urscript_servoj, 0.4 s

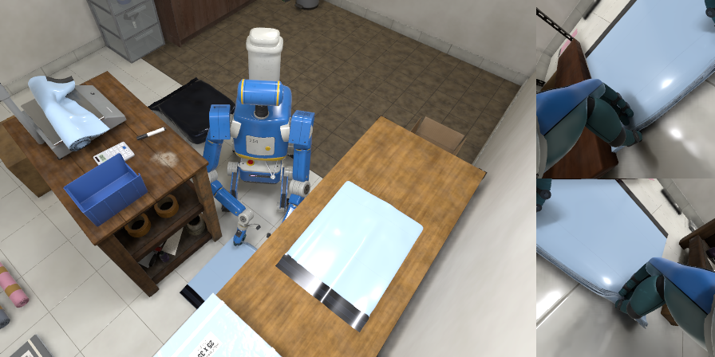R joints 28 20 -61 78 7 -77 98, 492 -80 25, -13 10 -99, 82 -55 -16, 7, tips 13 32 123, 17 53 124, 4 56 123. L joints 33 8 -24 46 32 -47 -19, 613 94 24, -13 9 -99, -82 56 16, 23, tips 14 -13 124, 20 -54 123, 4 -47 123. Torso joints 24. Base. Camera 1324 123 1967, -56 -3 -83, -8 100 1
servoj([0.4856, 0.3548, -1.0708, 1.3658, 0.1136, -1.3463, 1.7091]) # right
rq_move(236) # right
set_thumb([0.013, 0.032, 0.123]) # right
set_index([0.017, 0.053, 0.124]) # right
set_middle([0.004, 0.056, 0.123]) # right
servoj([0.5798, 0.1442, -0.4197, 0.8018, 0.5509, -0.8117, -0.3321]) # left
rq_move(194) # left
set_thumb([0.014, -0.013, 0.124]) # left
set_index([0.020, -0.054, 0.123]) # left
set_middle([0.004, -0.047, 0.123]) # left
set_torso([0.024])
set_base([0.000, 0.000, 0.0000])

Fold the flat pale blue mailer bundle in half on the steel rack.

servoj([0.4682, 0.3326, -1.1260, 1.3550, -0.0279, -1.3688, 1.7898]) # right
rq_move(255) # right
set_thumb([0.018, 0.060, 0.112]) # right
set_index([0.020, 0.036, 0.117]) # right
set_middle([0.004, 0.047, 0.120]) # right
servoj([0.4969, 0.1642, -0.4036, 0.8776, 0.5962, -0.7004, -0.3969]) # left
rq_move(255) # left
set_thumb([0.018, -0.048, 0.116]) # left
set_index([0.020, -0.039, 0.117]) # left
set_middle([0.005, -0.036, 0.119]) # left
set_base([0.000, 0.000, 0.0001])
